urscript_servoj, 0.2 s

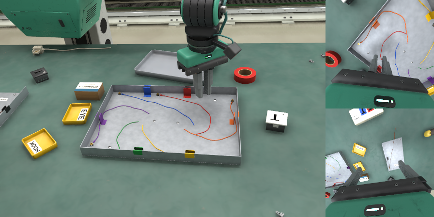R joints 109 1 -88 74 -72 97 -105, 567 113 219, 0 0 -100, 0 -100 0, 110. L joints 13 115 -32 111 108 -66 48, 394 601 53, 0 1 -100, 65 -76 -1, 14. Torso joints 537. Camera 1012 693 490, -75 -25 -61, -25 96 -8
servoj([1.9012, 0.0190, -1.5379, 1.2984, -1.2619, 1.6936, -1.8372]) # right
rq_move(0) # right
servoj([0.2347, 2.0141, -0.5667, 1.9342, 1.8779, -1.1471, 0.8330]) # left
rq_move(223) # left
set_torso([0.537])

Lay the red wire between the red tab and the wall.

servoj([0.2117, 1.9859, -0.5781, 1.9373, 1.8414, -1.1179, 0.8533]) # left
